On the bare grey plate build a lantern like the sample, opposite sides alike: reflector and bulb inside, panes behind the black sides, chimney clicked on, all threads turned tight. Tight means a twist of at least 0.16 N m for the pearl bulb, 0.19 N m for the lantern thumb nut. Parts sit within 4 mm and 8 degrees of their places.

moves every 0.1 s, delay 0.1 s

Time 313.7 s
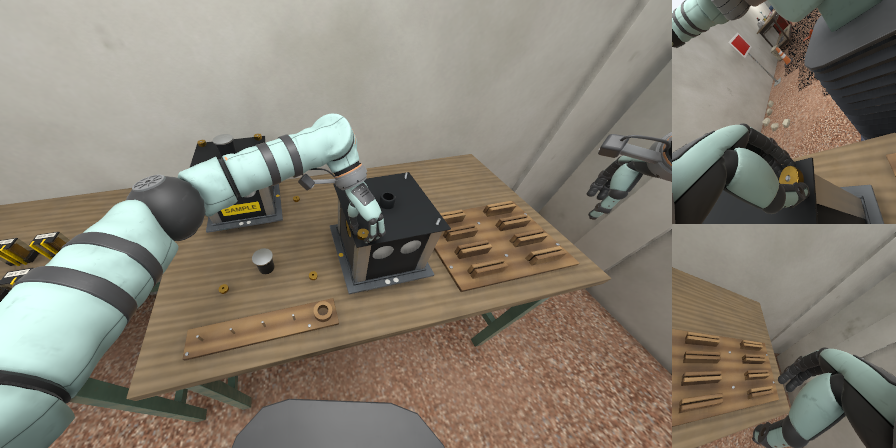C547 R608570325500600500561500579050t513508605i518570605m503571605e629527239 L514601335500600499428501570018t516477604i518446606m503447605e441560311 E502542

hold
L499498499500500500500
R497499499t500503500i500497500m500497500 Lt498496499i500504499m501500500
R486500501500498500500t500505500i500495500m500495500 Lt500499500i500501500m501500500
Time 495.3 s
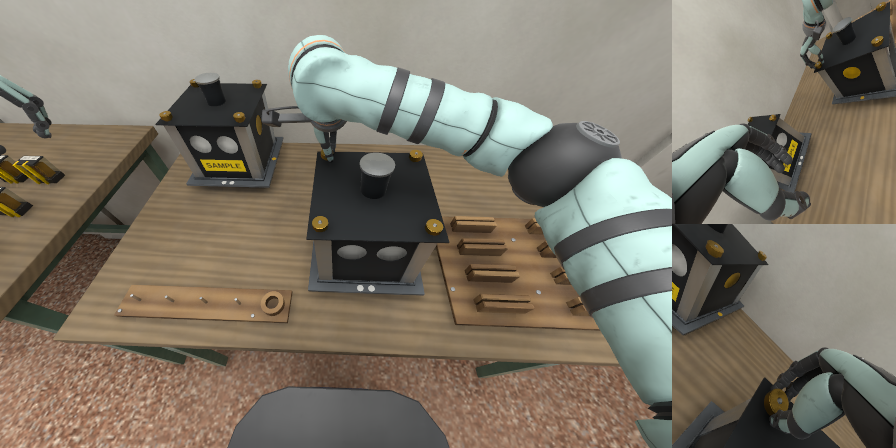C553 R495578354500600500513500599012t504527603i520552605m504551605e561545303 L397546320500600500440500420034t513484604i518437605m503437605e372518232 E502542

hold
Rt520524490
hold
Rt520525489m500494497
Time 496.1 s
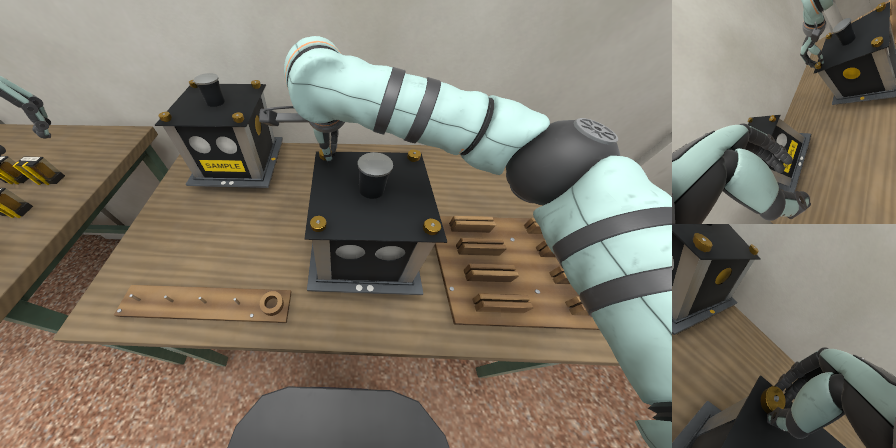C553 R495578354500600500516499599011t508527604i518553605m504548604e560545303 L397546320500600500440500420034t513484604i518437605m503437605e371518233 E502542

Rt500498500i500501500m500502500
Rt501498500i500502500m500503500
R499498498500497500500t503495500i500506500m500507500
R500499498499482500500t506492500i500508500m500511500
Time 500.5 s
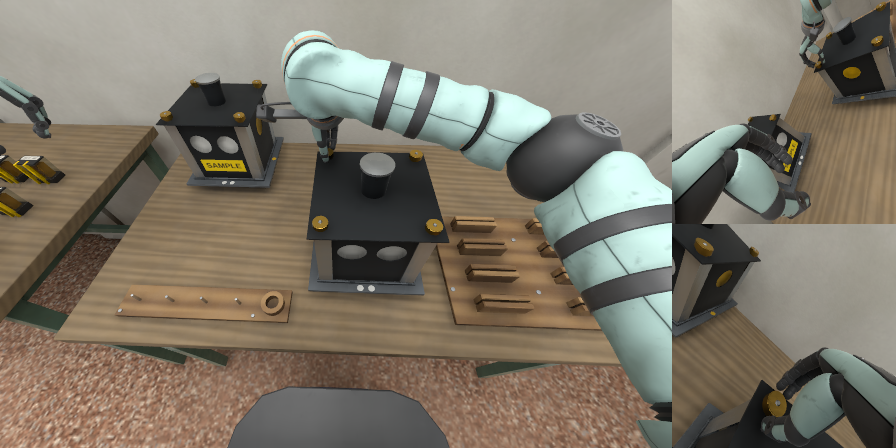C553 R495576354500600500517500599033t511516604i516562605m503561604e560543303 L397546320500600500440500420034t513484604i518437605m503437605e372518232 E502542

R509474498500496500500t501501500e507494499
R517476498500491500500
R532484498500483501500
R546491497500476501500
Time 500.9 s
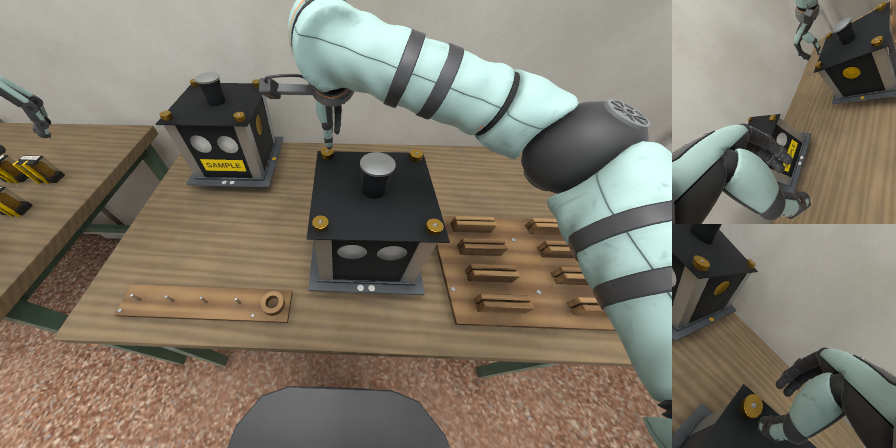C553 R497568354501600500512500599034t512516605i517562605m503563605e564540302 L397546320500600500440500420034t513484604i518437605m503437605e372518233 E502542

R553495497500473500500
R554495497500472500500
R553495497500471500500
R551497497499472499500
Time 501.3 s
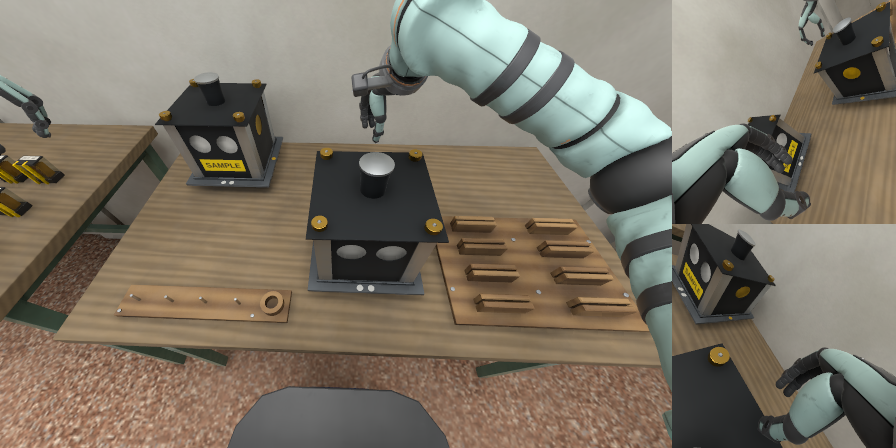C553 R519564353500600501471499596034t512516604i517562605m503563605e587547297 L397546320500600500440500420034t513484604i518437605m503437605e371518232 E502542

R544505498499477499500e526520484
R533514498500482500500
R520519499500489500500
R509518499
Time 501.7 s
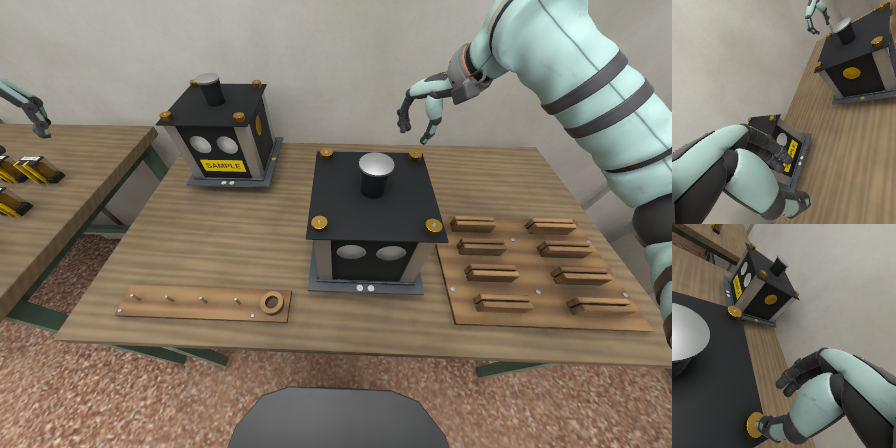C553 R537567352500600500440500580034t512516604i517562605m503563605e600556289 L397546320500600500440500420034t513484604i518437605m503437605e371518233 E502542

R503510499
hold
R500499499
R500499499500499500500
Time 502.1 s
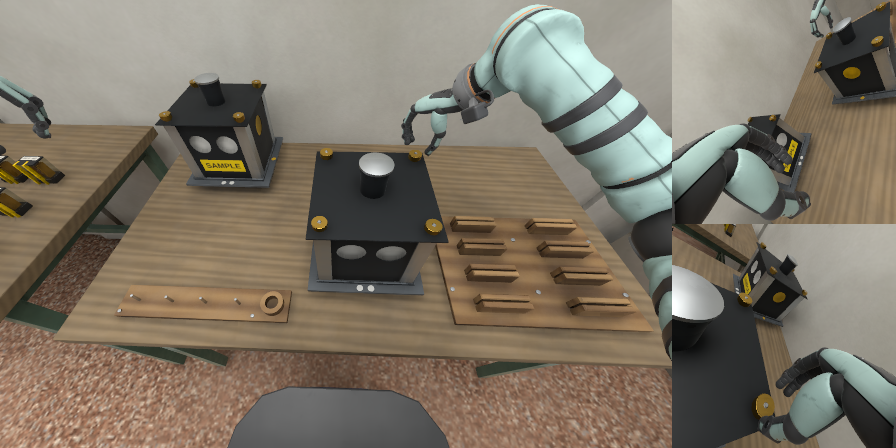C553 R540572352500600500437500578034t512516604i517562605m503563605e602559287 L397546320500600500440500420034t513484604i518437605m503437605e371518232 E502542

hold
R501499499500500500500
R501499498
R501504498
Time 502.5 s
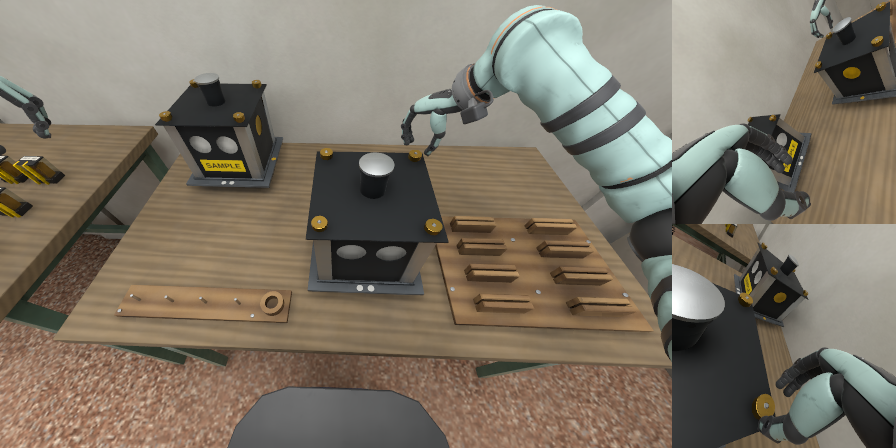C553 R540572352500600500436500577034t512516604i517562605m503563605e602559288 L397546320500600500440500420034t513484604i518437605m503437605e371518233 E502542

R501509498
R501510498
R500509499t500502500i500498500m500497500
R500505499t500504500i500496500m500495500
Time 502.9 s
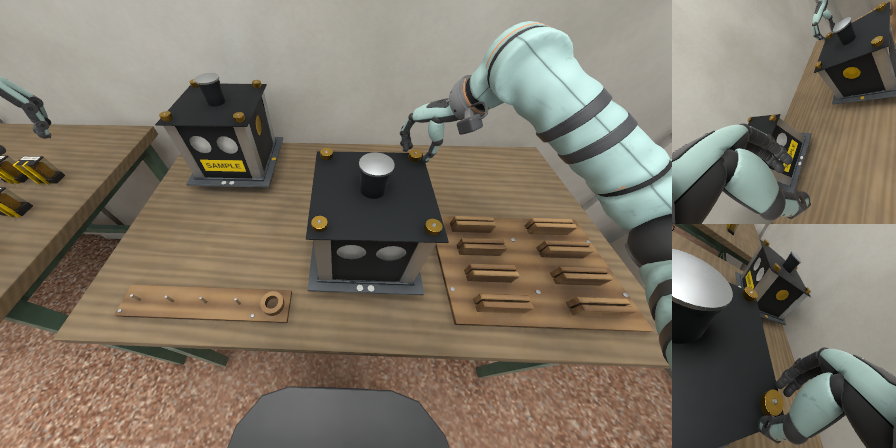C553 R540576352500600500437500577034t512516604i517562605m503563605e602561287 L397546320500600500440500420034t513484604i518437605m503437605e371518233 E502542

R501501499t500504500i500496500m500495500
Rt500504500i500496500m500495500
Rt500504500i500496500m500495500
Rt500504500i500496500m500495500
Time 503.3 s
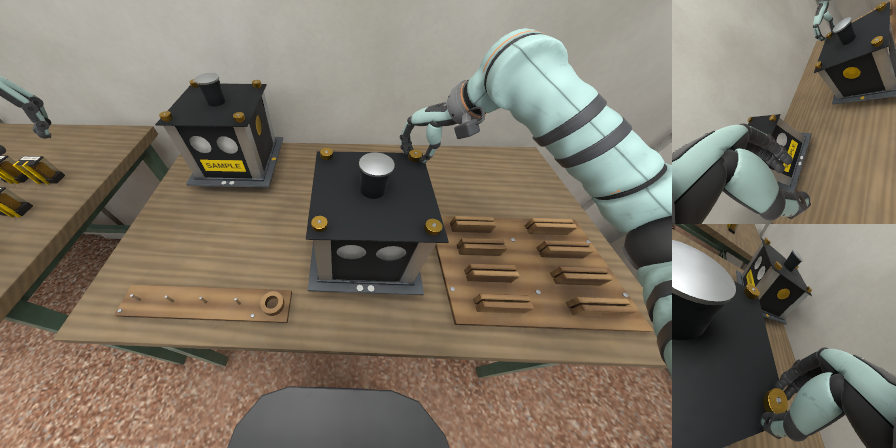C553 R540577352500600500436500577024t513520604i517558605m503557605e602563286 L397546320500600500440500420034t513484604i518437605m503437605e371518233 E502542

Rt500504500i500496500m500495500
Rt500502500i500496500m500495500
Rt500499500i500501500m500495500
Rt500505499i500497499m500499499
R501499498t501513497i500493498m500497498
Rt502516495i500491497
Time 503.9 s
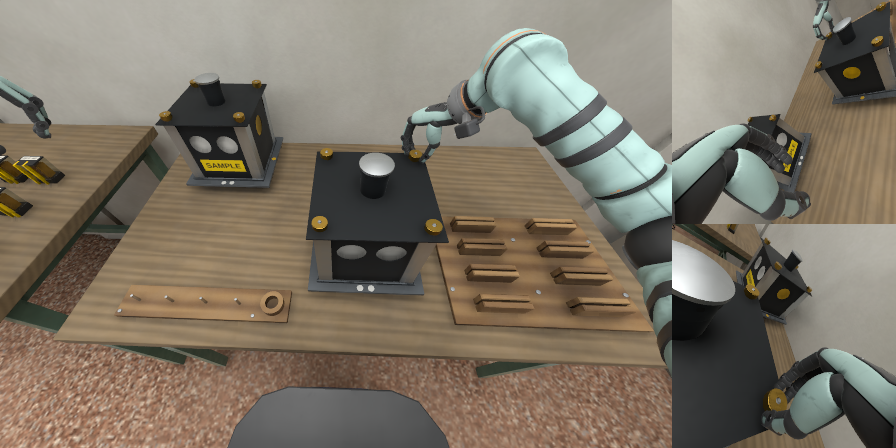C553 R540577352500600500437500577019t512522605i518555605m503551606e602563286 L397546320500600500440500420034t513484604i518437605m503437605e371518232 E502542

Rt502514496m501496498
R500499499500503500500t502514496i499490497m501494498
R500499499500518500500t502514496
R500499498500533500500t502515495
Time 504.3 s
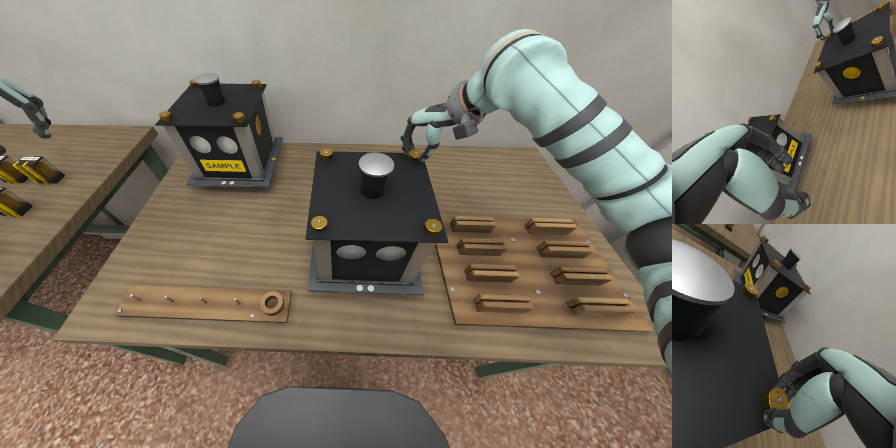C553 R540578352500600500438500578016t512524604i518554605m504552605e602562286 L397546320500600500440500420034t513484604i518437605m503437605e371518232 E502542

R500498498500540500500t503517495i500489497
R501499499500540500500t504519494i500487496m500492497e491486509
R501499499500536500500
R500498499500532500500t506520493m500492496
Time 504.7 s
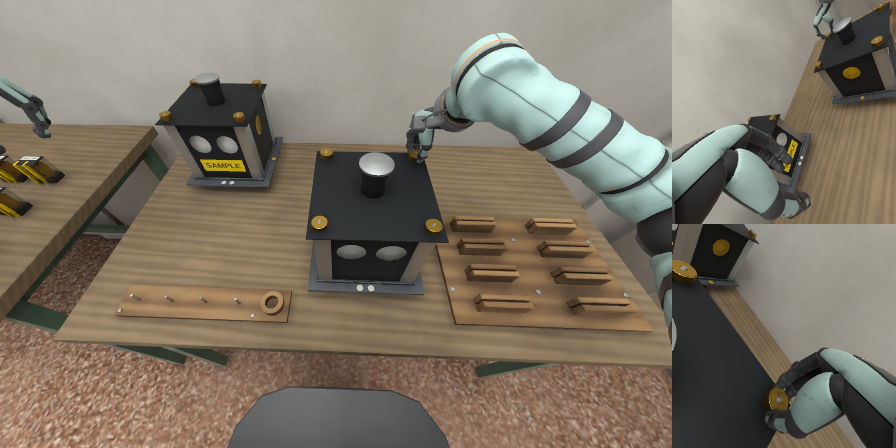C553 R540577352500600500494500600015t510525604i519553605m504552606e602556288 L397546320500600500440500420034t513484604i518437605m503437605e371518233 E502542

R501498499501529500500
R501498499501527500500
R501498499500524500500t510520493
R501498499500522500500
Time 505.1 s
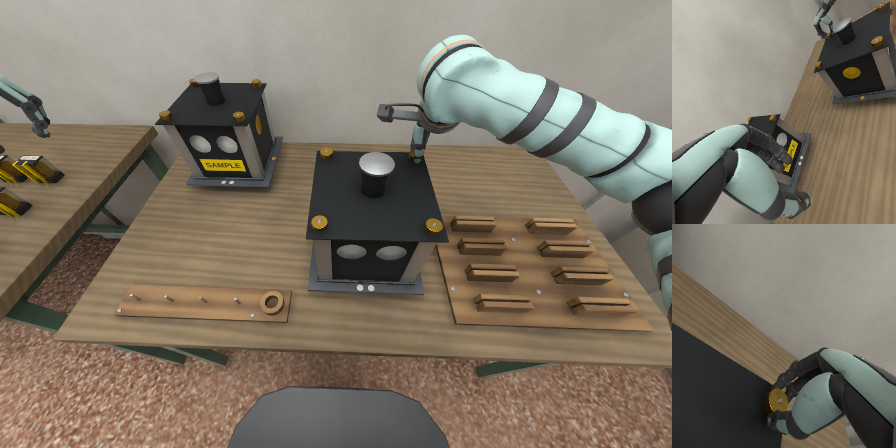C553 R540577352500600500536500593014t507525604i520552605m503551605e596549292 L397546320500600500440500420034t513484604i518437605m503437605e371518233 E502542

R501498499500520500500t512520493
R501498499500519500500
R501498499500518500500t514520493i497488496
R502498498500516500500
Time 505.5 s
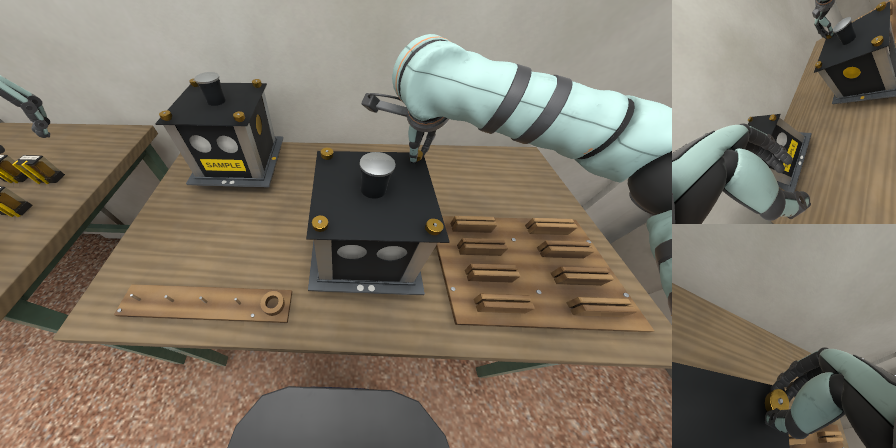C553 R540577352500600500561500579015t510525604i520552605m503552605e591543295 L397546320500600500440500420034t513484604i518437605m503437605e372518232 E502542

R503498498500510500500
hold
hold
Rt507515495i498492497m500493497
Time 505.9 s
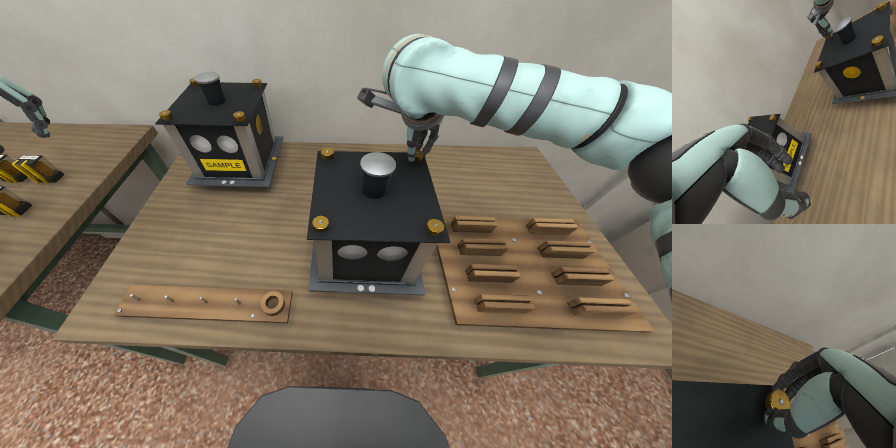C553 R540577352501600500570499572015t511525604i519552605m503553605e588539296 L397546320500600500440500420034t513484604i518437605m503437605e372518232 E502542

Rt502505499i499497499m500498499
Rt500499500i500501500m500501500
Rt500499500i500501500m500502500
R502498498t501499500i500502500m500502500
R501498498500498501500t500499500i500502500m500503500
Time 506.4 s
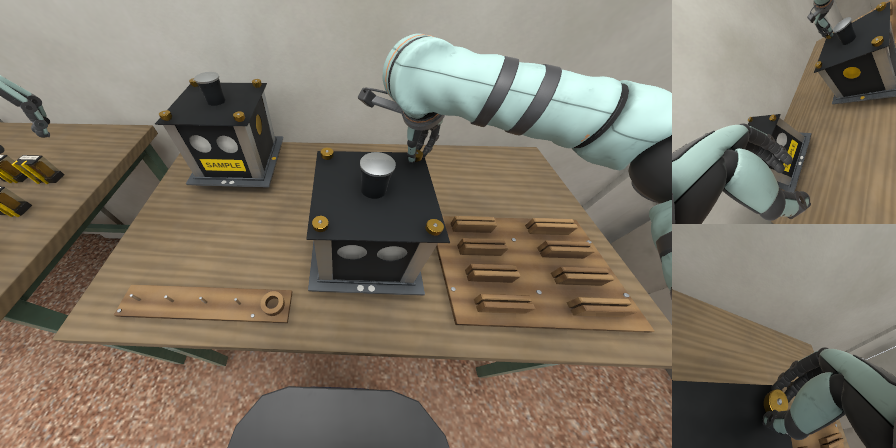C553 R540577352501600500570499571018t511523604i519554605m503553605e588538296 L397546320500600500440500420034t513484604i518437605m503437605e372518232 E502542

R500499499499483501500t500495500i500505500m500506500e511521497
R500500499499467500500t501494500i499506500m500506500
R502500499500460500500t501496500
R502499499501459500500m501502500
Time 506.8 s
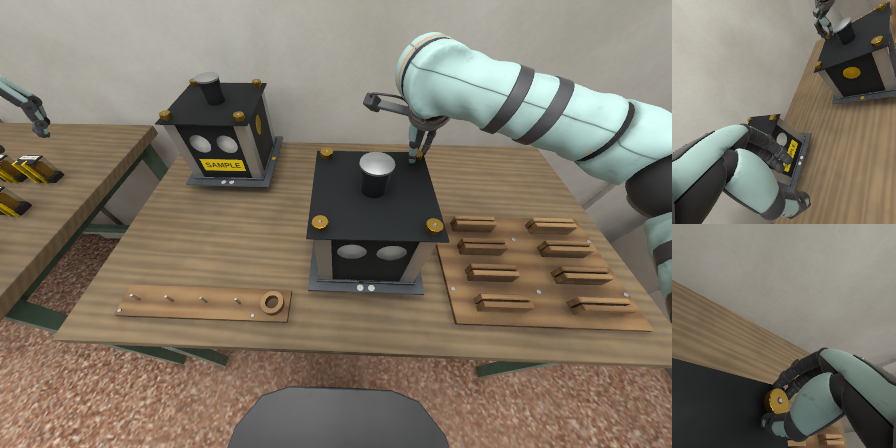C553 R540577351500600499550501587028t511519604i519559605m503559605e593546294 L397546320500600500440500420034t513484604i518437605m503437605e372518232 E502542

R501499499501459500500t501500500i499501500
R501499499500458500500t501504500i499497500m500497500
R501499499500458500500t501506500i499495500m500495500
R501499499500462500500t500505500i500495500m500495500
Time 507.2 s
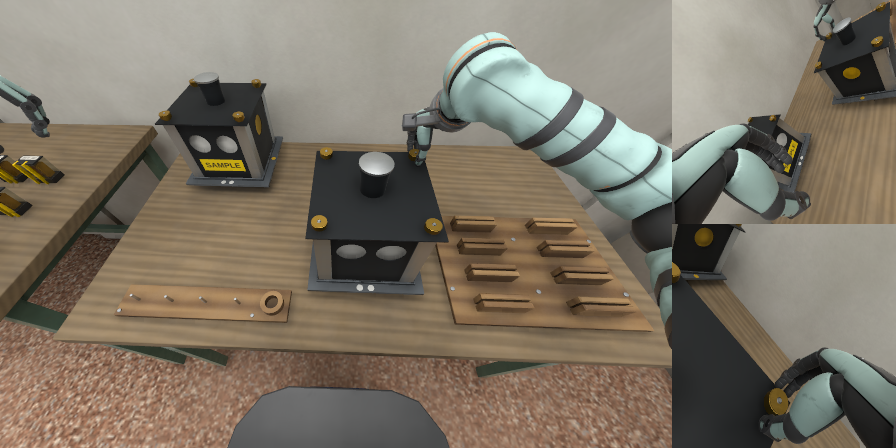C553 R540577352500600500489501599030t512518604i518561605m504561605e601557289 L397546320500600500440500420034t513484604i518437605m503437605e371518232 E502542

R502498499501476500500t500504500i500494500m500495500
R501498499t500502500i500494500m500495500
R501499499500499500500t500499500i500496500m500495500
Ri500500499m500495500
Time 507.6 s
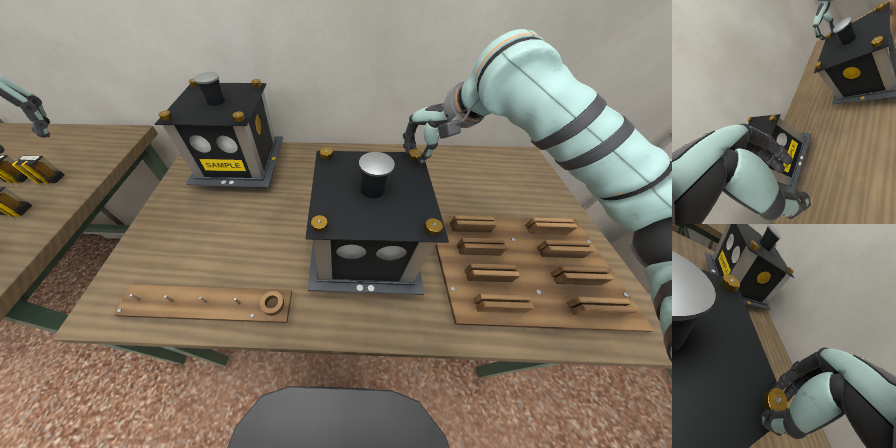C553 R540577352500600500454500589021t513522605i518556606m503555605e603561286 L397546320500600500440500420034t513484604i518437605m503437605e371518232 E502542

Rt500502500i500497499m500499500
R501499498500501500500t500512498i500491498m500498499
R501499498500506500500t501518495i499487497m500496498
R501499498500513500500i499487496m500495497
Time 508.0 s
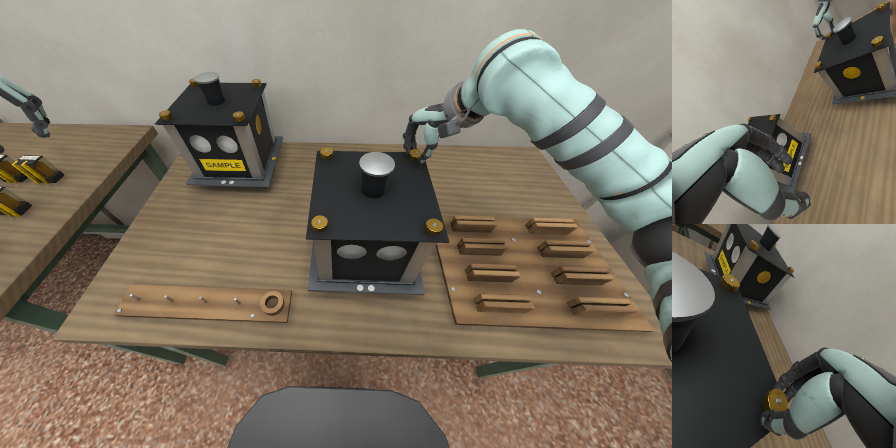C553 R540577352500600500455500589019t513522605i518554606m503552606e603561286 L397546320500600500440500420034t513484604i518437605m503437605e371518232 E502542

R501499499500525500500t501518494i499486495m501493497e494494505
R501499499500535500500t502518494
R502498499500535500500t504519494i499485495m501492497
R502498499500532500500t507520494
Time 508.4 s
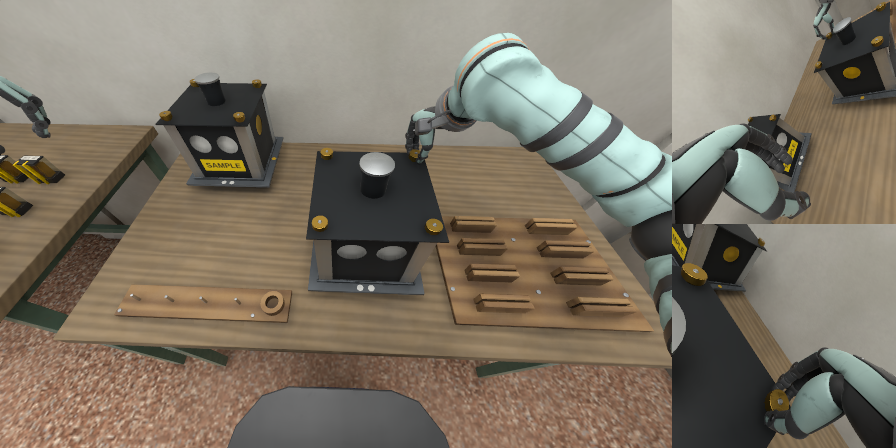C553 R540578352500600500488500599016t509524604i519552605m504553605e601557288 L397546320500600500440500420034t513484604i518437605m503437605e372518233 E502542

R502498498500529500500t509522492i498484494m500491496
R501498498500526500500t510520493i498486494m500493497
R501498498500524500500t512522492i498484494m500492497
R501498498500522500500
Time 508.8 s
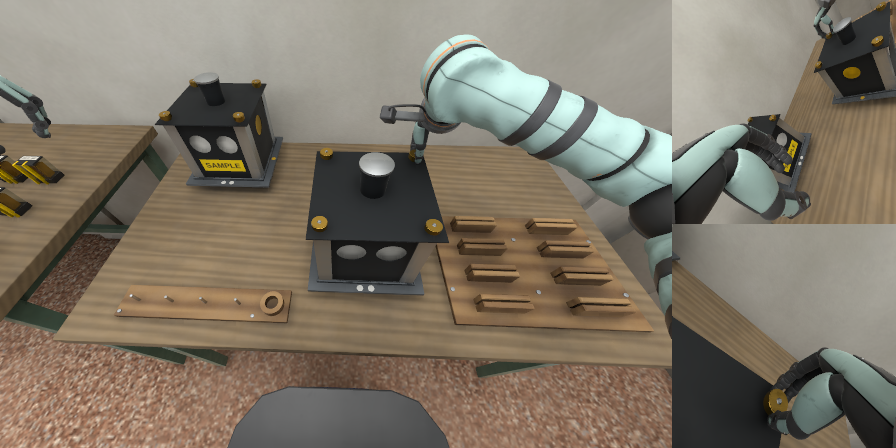C553 R540578352500600500532500595013t506525604i519551605m504551605e596550292 L397546320500600500440500420034t513484604i518437605m503437605e371518232 E502542

R500498498500520500500t515522492
R500498498500519500500
R500498498500518500500t517522492m500494497
R500498498500516500500t518522492i497482493
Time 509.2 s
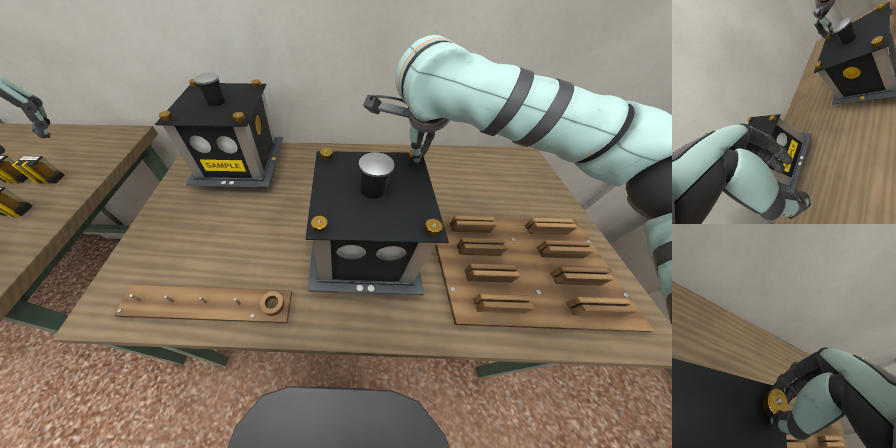C553 R540578352500600500556500583012t505526603i519552606m504550605e591543295 L397546320500600500440500420034t513484604i518437605m503437605e371518232 E502542

R498498499500510500500
Rt517521492m500499500
hold
hold
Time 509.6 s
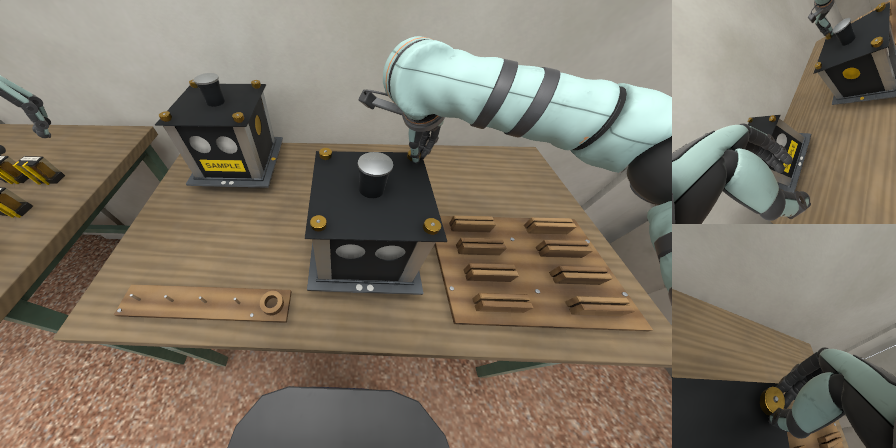C553 R540578352501600500570499571009t506527603i515552606m503546603e587539296 L397546320500600500440500420034t513484604i518437605m503437605e371518233 E502542

Rt513516494i501487495
R496497500t505505499i501495499m500499500
Rt500499500i500501500m500501500
Rt500498500i499501500m500501500
Rt502498500i499502499m500502499
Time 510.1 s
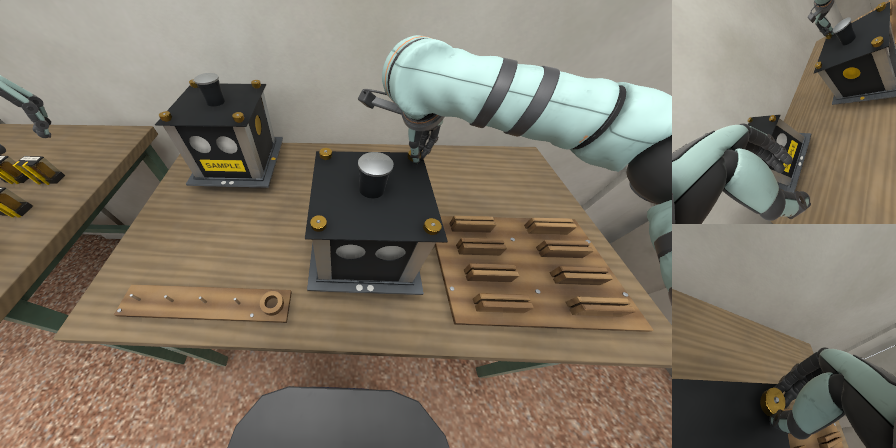C553 R540577352501600500570499571011t505527603i516553606m503547604e587539296 L397546320500600500440500420034t513484604i518437605m503437605e371518233 E502542

R498498499500497501500t502498500i499502499m500502499
R499499499499482501500t504495501i500505500m500506500e511523497
R499499499499465501500t507491501i501508500m500511501
R500500499500458501500t508492501i502506500m501512501
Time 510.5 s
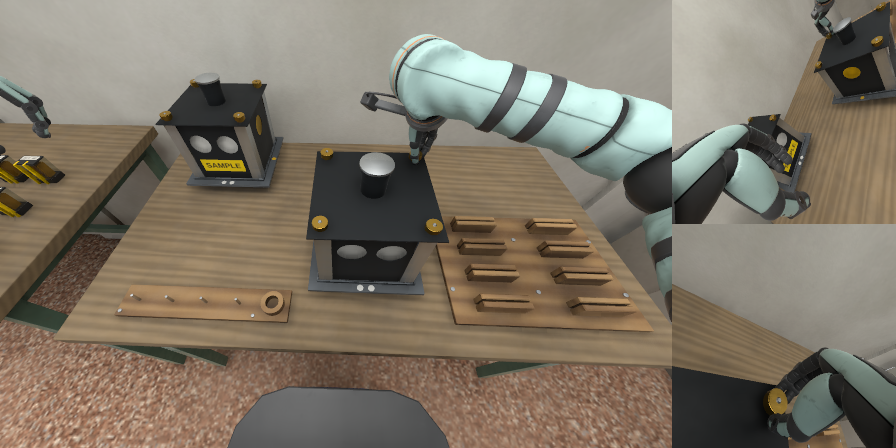C553 R540577352500600499556500583021t506522604i515558605m503553604e590542296 L397546320500600500440500420034t513484604i518437605m503437605e372518233 E502542

R501499499501457501500t506504501i503495500m501504501
R502498499501457500500t503507501i502495500m500502501
R501498499500460500500t501507500i501494500m500501500
R501499499500475500500t500506500i500494500
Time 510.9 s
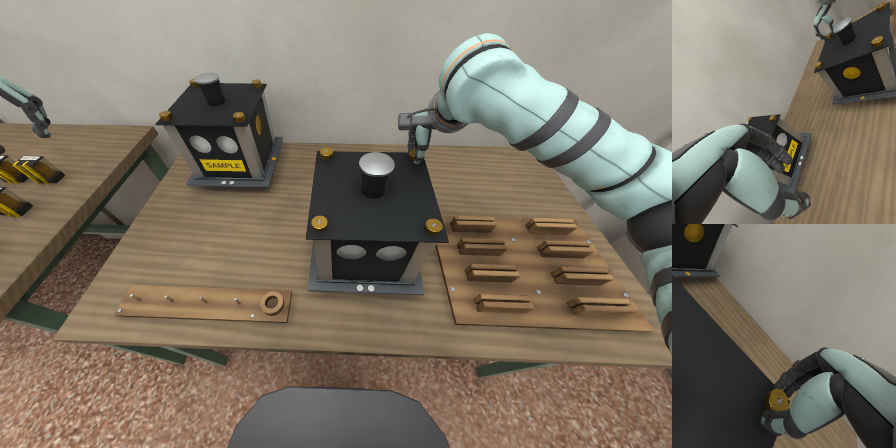C553 R540577352500600500503500600025t513521605i518557606m504561605e599556290 L397546320500600500440500420034t513484604i518437605m503437605e371518232 E502542

R501499499501491500500t499501500i500494500m500501500
Rt500506499i500496499m500498500
Rt501516495i499491496m500495499
Rt502525490i499485494m500492498
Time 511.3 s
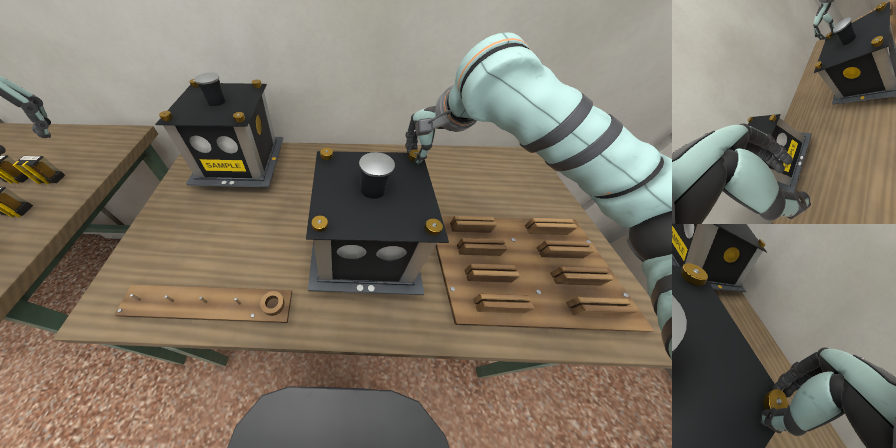C553 R540577352500600501480500598022t513523605i518555606m504561605e602559288 L397546320500600500440500420034t513484604i518437605m503437605e371518233 E502542

R501499499500501500500t502527489i499484494m500492498
R502499500500508500500i499482493m500494498
R502498500500516500500m500496499
R502498500500523500500
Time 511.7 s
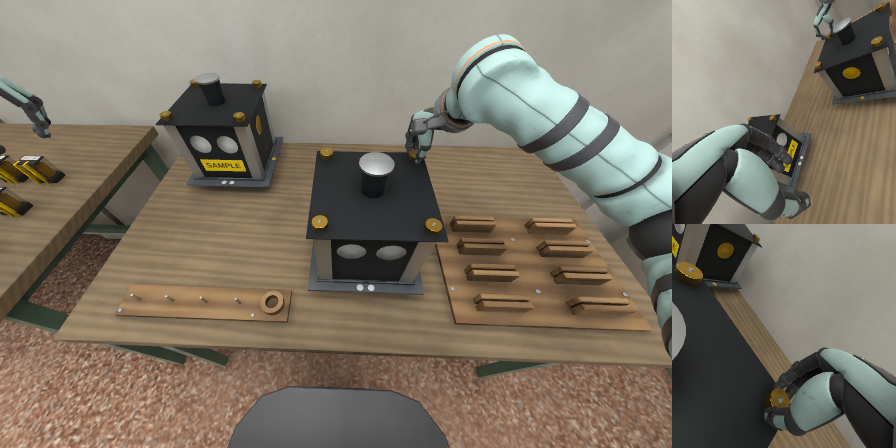C553 R540578352500600500488500599016t512526604i518554605m504555604e601559289 L397546320500600500440500420034t513484604i518437605m503437605e371518233 E502542

R502499500500528500500
R502498500500528500500
R502498500500527500500t508525490
R503498500500525500500
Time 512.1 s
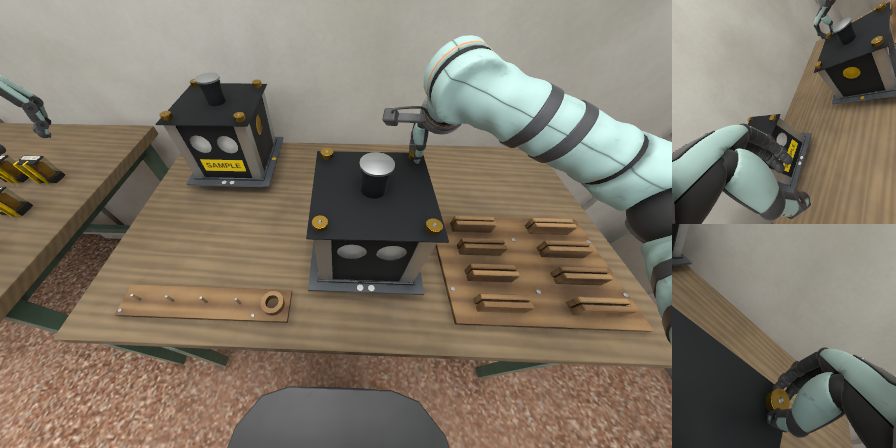C553 R539578352500600500522500598015t508527604i518554605m504555604e597553292 L397546320500600500440500420034t513484604i518437605m503437605e372518233 E502542

R503498500500522500500t512524490
R503498499501520500500
R503498499501520499500t515525490i498484494
R503498499500519499500
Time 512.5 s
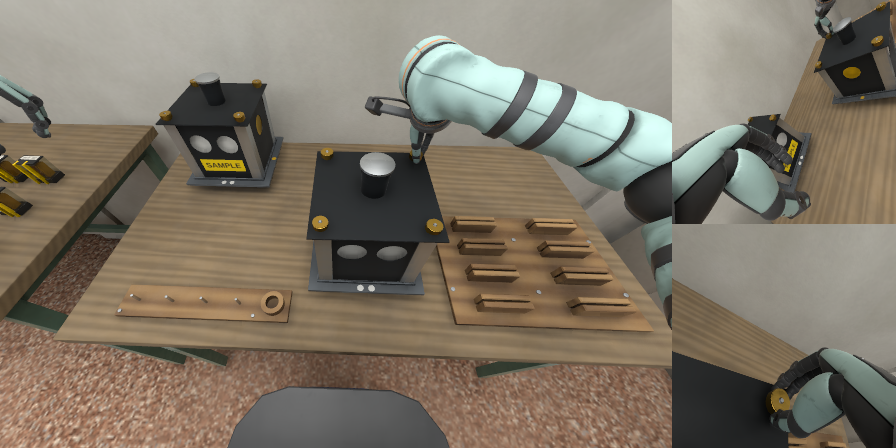C553 R540578352499600500552500585014t505527603i519553605m504555604e593546294 L397546320500600500440500420034t513484604i518437605m503437605e372518233 E502542

R502497499500517500500t517524490
R502497499500511500500t519524490e490494504
hold
Rt520525489
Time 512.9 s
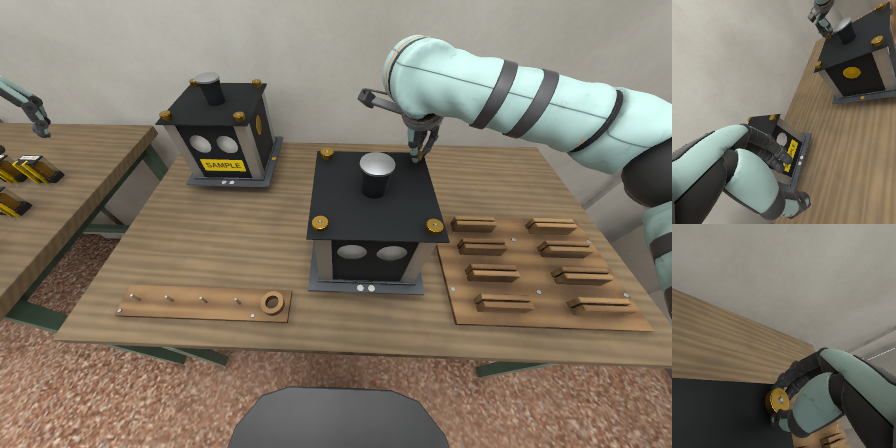C553 R540577351500600500570500572013t504528603i519553605m504554604e588540296 L397546320500600500440500420034t513484604i518437605m503437605e372518232 E502542

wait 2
Rt511513496i498491497m500498499
Rt499500500i500499500m500499500
Rt500499500i500501500m500501500
R502497499t501498500i500502500m500502500
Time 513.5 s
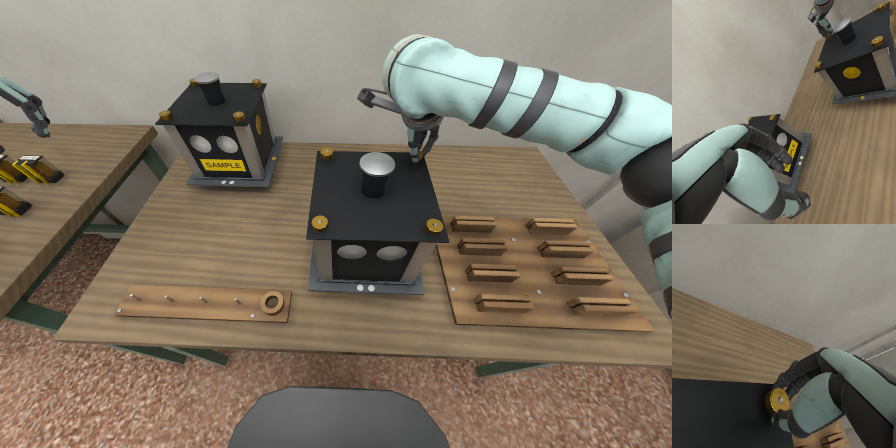C553 R540577351500600500570500572014t504527603i520553605m503554604e588541296 L397546320500600500440500420034t513484604i518437605m503437605e372518232 E502542

Rt502498500i500503500m500503500
R501498499500497500500t502498500i500503500m500504500
R500499499500482500500t505492501i499506500m500507501
R500500499500466500500t508491501i499504500m500505501
